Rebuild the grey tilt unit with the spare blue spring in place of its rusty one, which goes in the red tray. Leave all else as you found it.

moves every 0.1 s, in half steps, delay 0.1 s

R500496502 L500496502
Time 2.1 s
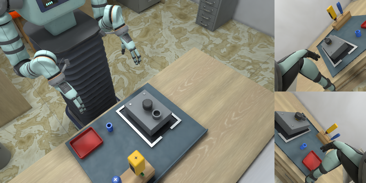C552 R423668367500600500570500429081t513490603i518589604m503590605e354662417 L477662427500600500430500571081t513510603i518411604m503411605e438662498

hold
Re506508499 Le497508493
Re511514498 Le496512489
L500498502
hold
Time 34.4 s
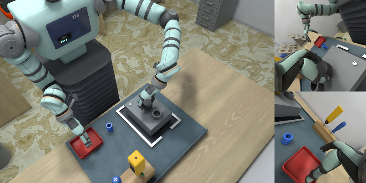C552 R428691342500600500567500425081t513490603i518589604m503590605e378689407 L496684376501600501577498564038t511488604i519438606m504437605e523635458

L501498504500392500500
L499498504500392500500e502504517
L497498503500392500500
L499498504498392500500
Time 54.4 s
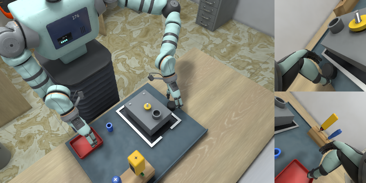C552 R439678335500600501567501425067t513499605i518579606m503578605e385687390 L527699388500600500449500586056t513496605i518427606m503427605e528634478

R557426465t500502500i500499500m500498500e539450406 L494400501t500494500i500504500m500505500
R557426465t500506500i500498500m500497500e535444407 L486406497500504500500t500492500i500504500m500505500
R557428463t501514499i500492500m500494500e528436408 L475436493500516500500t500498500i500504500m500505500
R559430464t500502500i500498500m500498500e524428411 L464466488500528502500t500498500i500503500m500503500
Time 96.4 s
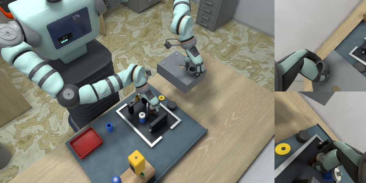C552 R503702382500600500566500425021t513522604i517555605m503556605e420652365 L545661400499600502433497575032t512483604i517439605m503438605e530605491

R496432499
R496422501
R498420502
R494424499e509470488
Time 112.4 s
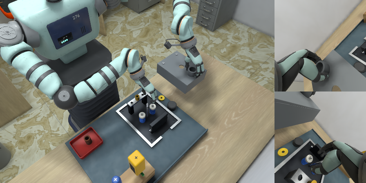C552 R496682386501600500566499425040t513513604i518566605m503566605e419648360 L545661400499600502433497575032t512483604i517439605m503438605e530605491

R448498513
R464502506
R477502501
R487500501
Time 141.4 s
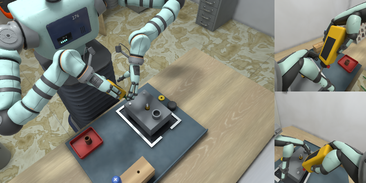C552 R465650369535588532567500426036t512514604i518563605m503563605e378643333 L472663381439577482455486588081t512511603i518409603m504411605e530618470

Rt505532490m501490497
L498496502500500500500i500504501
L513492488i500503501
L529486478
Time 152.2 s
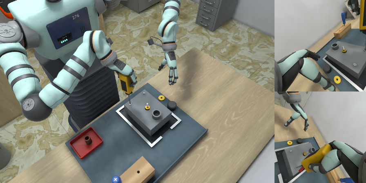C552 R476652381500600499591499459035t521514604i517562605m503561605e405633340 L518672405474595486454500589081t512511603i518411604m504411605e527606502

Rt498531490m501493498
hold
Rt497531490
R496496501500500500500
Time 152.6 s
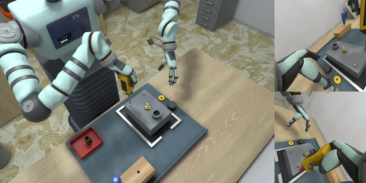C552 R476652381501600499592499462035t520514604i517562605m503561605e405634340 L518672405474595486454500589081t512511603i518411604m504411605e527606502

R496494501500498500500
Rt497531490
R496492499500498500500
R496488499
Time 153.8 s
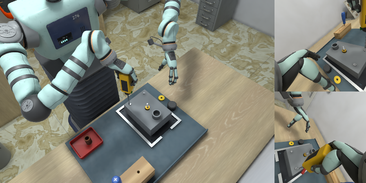C552 R476650381500600500593499463036t512514604i518562605m505563605e405633340 L518672405474595486454500589081t512511603i518411604m504411605e527606502

R503488505498526500500
R505488507498532500500
R505486507500536500500t504531490m500489497
R506486510500534502500
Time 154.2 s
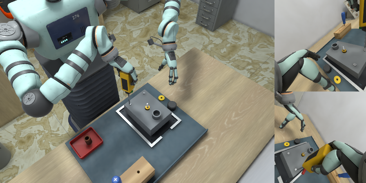C552 R477649382500600499584499446036t512514604i518562605m505564605e409625340 L518672405474595486454500589081t512511603i518411604m504411605e527606502

R520488521500526502500e541462527
R535492534500520500500e551476540
R546494545e553488548
R547496547e547500549
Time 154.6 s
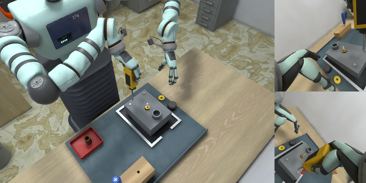C552 R483648386499600499571500429036t512514604i518562605m505564605e419615346 L518672405474595486454500589081t512511603i518411604m504411605e527607502

R537496539500500498500e534504540
R523496527e523506527
R511496515
R505496507
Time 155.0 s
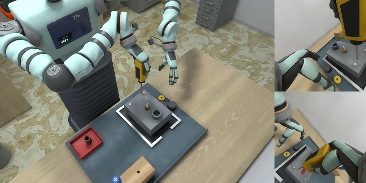C552 R492648394499600499570500428036t512514604i518562605m505563605e427615355 L518672405474595486454500589081t512511603i518411604m504411605e527607502

hold
hold
Rt504531490m499489497
hold
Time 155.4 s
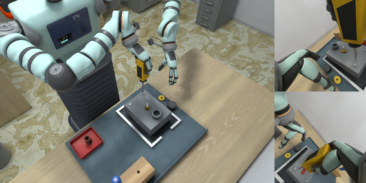C552 R493648395499600499570500429036t512514604i518562605m505563605e428615356 L518672405474595486454500589081t512511603i518411604m504411605e527607502

hold
hold
hold
hold
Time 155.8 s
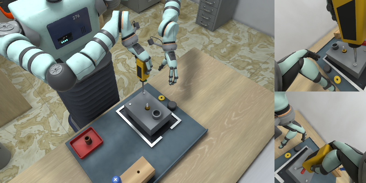C552 R493648395499600499570500429036t514514604i518562605m503563605e428615356 L518672405474595486454500589081t512511603i518411604m504411605e527607502

R496498501500504498500
R496500501501506496500
R498500502501504496500
R498500502501504496500
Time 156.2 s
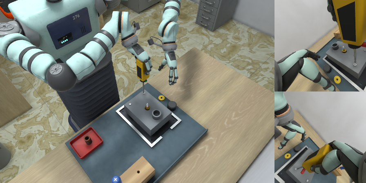C552 R493649395501600499568499427036t514514604i518562605m503563605e428615356 L518672405474595486454500589081t512511603i518411604m504411605e527607502

hold
R496496501
hold
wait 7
Re500490500
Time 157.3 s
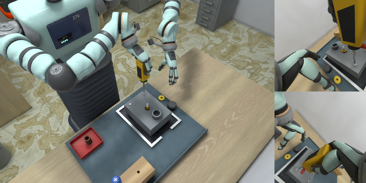C552 R493650396502600500567498426036t514514604i518562605m503563605e428615356 L518672405474595486454500589081t512511603i518411604m504411605e527607502

R495494503
Re500486500
R498496502
hold
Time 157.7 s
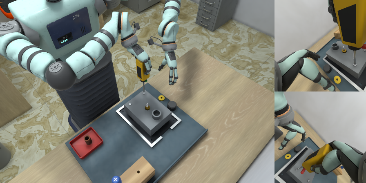C552 R493649396502600500567498426036t514514604i518562605m503563605e428613356 L518672405474595486454500589081t512511603i518411604m504411605e527606502

hold
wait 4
R496496501
R496502501
R496504499
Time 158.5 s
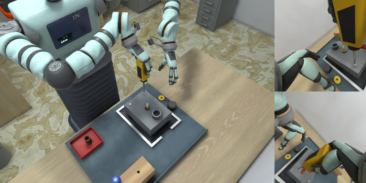C552 R493650396502600500567498426036t514514604i518562605m503563605e428612356 L518672405474595486454500589081t512511603i518411604m504411605e527606502

R496504499t502531491m501490497
R496506499
R498506502
hold
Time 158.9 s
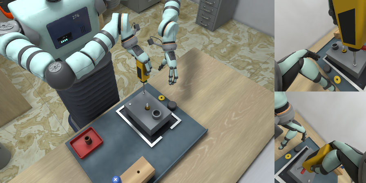C552 R493651396502600500567498426036t513514604i518562605m504563605e428613356 L518672405474595486454500589081t512511603i518411604m504411605e527606502

R498506500
hold
hold
hold
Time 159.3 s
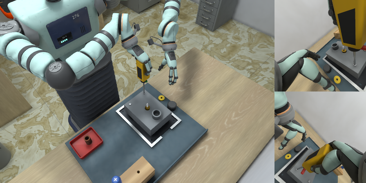C552 R493651396502600500567498426036t513514604i518562605m504563605e428614356 L518672405474595486454500589081t512511603i518411604m504411605e527607501

hold
hold
hold
hold
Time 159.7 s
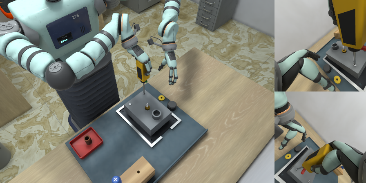C552 R493651396502600500567498426036t513514604i518562605m504563605e428614356 L518672405474595486454500589081t512511603i518411604m504411605e527607501

hold
R496506499
hold
hold
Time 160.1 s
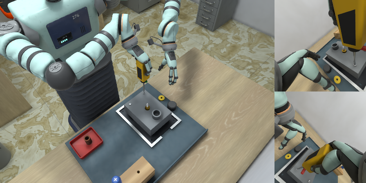C552 R493651396502600500567498426036t513514604i518562605m504563605e428614356 L518672405474595486454500589081t512511603i518411604m504411605e527607501

hold
R498506502
hold
hold
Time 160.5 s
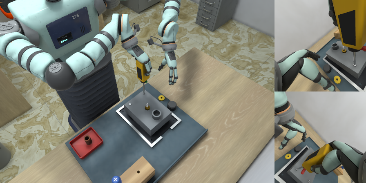C552 R493651396502600500567498426036t513514604i518562605m504563605e428614356 L518672405474595486454500589081t512511603i518411604m504411605e527607501

R496506499
hold
hold
hold
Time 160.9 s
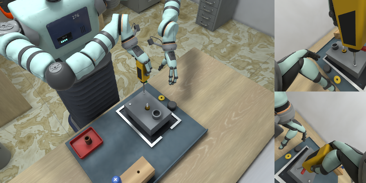C552 R493651396502600500567498426036t513514604i518562605m504563605e428614356 L518672405474595486454500589081t512511603i518411604m504411605e527607501

hold
hold
hold
R498506502
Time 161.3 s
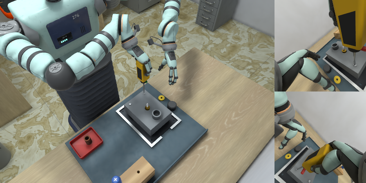C552 R493652396502600500567498426036t513514604i518562605m504563605e428614356 L518672405474595486454500589081t512511603i518411604m504411605e527607501

hold
hold
hold
hold
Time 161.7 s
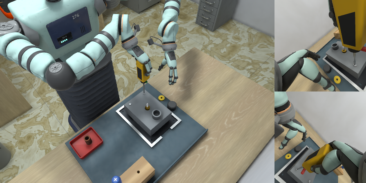C552 R493652396502600500567498426036t513514604i518562605m504563605e428614356 L518672405474595486454500589081t512511603i518411604m504411605e527607501

Rt504531490
hold
R496504499
hold
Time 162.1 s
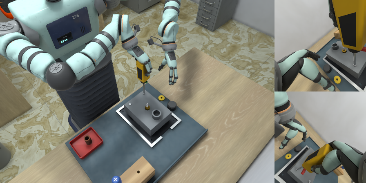C552 R493652396502600500567498426036t512514604i518562605m505563605e428614356 L518672405474595486454500589081t512511603i518411604m504411605e527607501

hold
hold
Rt508531491
hold
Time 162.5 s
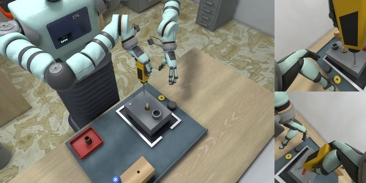C552 R493652396503600500568498426036t509515604i519562605m505565605e428615356 L518672405474595486454500589081t512511603i518411604m504411605e527607501

Rt512531491m498487497
R496506499
Rt514531491m498486496
hold
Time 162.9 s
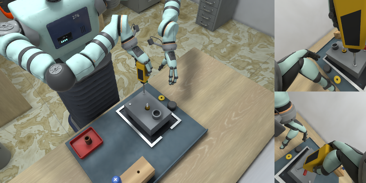C552 R493652396503600500569498427036t507515604i519562605m505566605e427615356 L518672405474595486454500589081t512511603i518411604m504411605e527607501

Rt516531490
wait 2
R497502497500494502500t517531490i497478493
R497498497500484502500
R497498497500480502500
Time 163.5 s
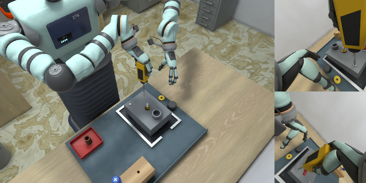C552 R493652396503600500571498430036t509515604i519562605m505565605e427616355 L518672405474595486454500589081t512511603i518411604m504411605e527607501

R496496499500480502500
R496496501500480500500
R498496502500478500500
R498496502500478500500i500478494m500490497
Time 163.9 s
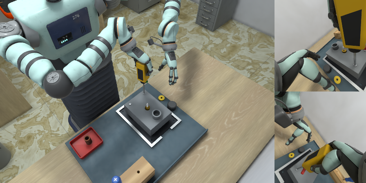C552 R493652396502600500583498444036t514514604i517562605m504563605e424620353 L518672405474595486454500589081t512511603i518411604m504411605e527606502

R496496501500478498500
R498496502502478498500
R498496502502478500500t503532490
R496496499500488500500
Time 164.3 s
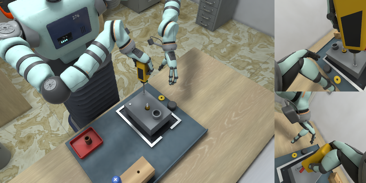C552 R493652396502600501592499460035t521514604i517563605m503561605e421624350 L518672405474595486454500589081t512511603i518411604m504411605e527606502

R496496499t498531491i500477493
hold
Rt497531490
hold
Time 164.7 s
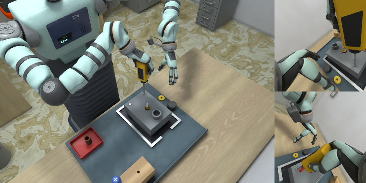C552 R493652396502600501594499465035t521514605i517563605m503561605e421625350 L518672405474595486454500589081t512511603i518411604m504411605e527606502

Rt496531490
hold
R496498499
Rt496531490
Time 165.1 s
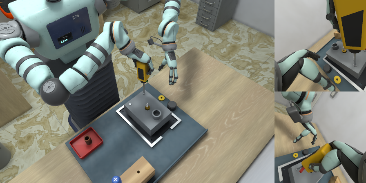C552 R493652396502600501594499465035t519514605i517563605m503561605e421625350 L518672405474595486454500589081t512511603i518411604m504411605e527606502

hold
hold
hold
R496496499t497531490
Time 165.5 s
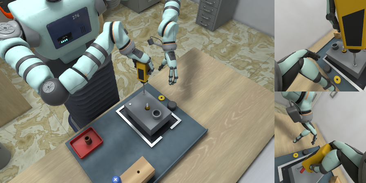C552 R493652396502600501594499465035t517514605i517563605m503562605e420625350 L518672405474595486454500589081t512511603i518411604m504411605e527606502

R496494499500502500500
hold
R498490502
R498486502e503502503
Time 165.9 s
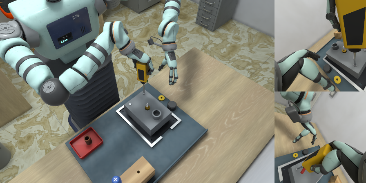C552 R493652396502600502593499464036t513514604i517563605m503563605e420625350 L518672405474595486454500589081t512511603i518411604m504411605e527606502

R496494501e500502500
Re498500500
hold
hold
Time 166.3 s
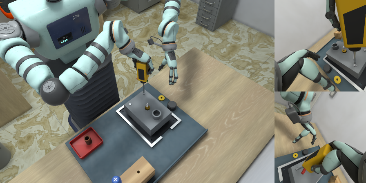C552 R493651396502600501593499464036t512515604i517563605m503563605e421625350 L518672405474595486454500589081t512511603i518411604m504411605e527606502

hold
hold
R498502500
R496504499500498500500
R496504499500496500500
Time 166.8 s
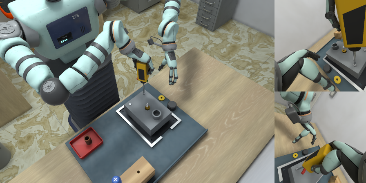C552 R493651396502600501593499464036t512514604i517563605m503563605e421625350 L518672405474595486454500589081t512511603i518411604m504411605e527606502

R498504500500496500500
hold
hold
hold
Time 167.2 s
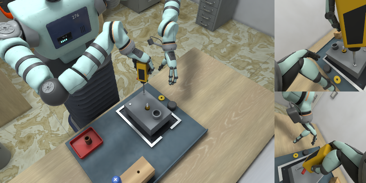C552 R493651396502600501594499466036t512515604i517563605m503563605e420626350 L518672405474595486454500589081t512511603i518411604m504411605e527606501

hold
Rt503531490
hold
R496502499500498500500
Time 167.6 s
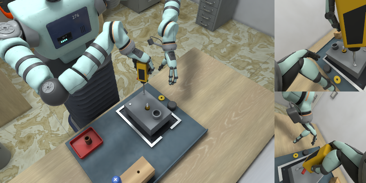C552 R493651396502600501594499466036t512515604i517563605m503564605e420626350 L518672405474595486454500589081t512511603i518411604m504411605e527606501

hold
R496500499500498500500
hold
R498496502500498500500
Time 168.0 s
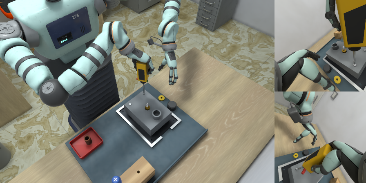C552 R493651396502600501595498468036t512515604i517563605m503563605e420626349 L518672405474595486454500589081t512511603i518411604m504411605e527606501

R498492502
R498490500
hold
Rt504531490
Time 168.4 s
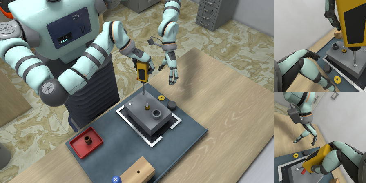C552 R493651396502600501595499468036t512514604i517563605m503563605e420625349 L518672405474595486454500589081t512511603i518411604m504411605e527606502

hold
hold
hold
R488482491502504498500
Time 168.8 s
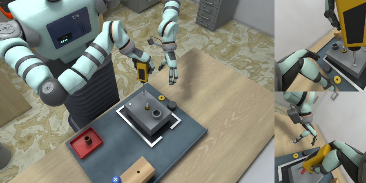C552 R493650396502600501595499468036t513514604i517563605m503563605e420625349 L518672405474595486454500589081t512511603i518411604m504411605e527606502

R476470480505512497500
R467480472511518494500
R462496467516524491500
R459502462517526489500
